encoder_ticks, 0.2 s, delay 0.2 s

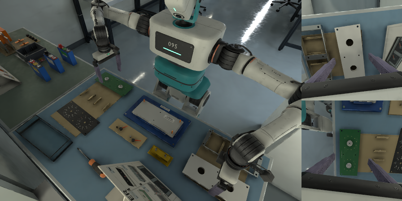R joints 125 81 -118 137 98 -90 -31, 300 -310 96, 0 0 -100, 100 -7 0, 128. L joints 102 74 -104 98 -87 87 -62, 434 431 60, 0 0 -100, 100 8 0, 128. Torso joints 298. Base. Camera 755 340 748, -52 -40 -76, -61 79 1
3468,2969,707,3606,3166,1019,1694,128,3209,2893,859,3168,1058,3032,1347,128,298,0,0,2048

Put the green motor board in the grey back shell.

3401,3007,669,3632,3070,1064,1622,128,3210,2893,859,3169,1057,3033,1348,128,298,0,0,2048
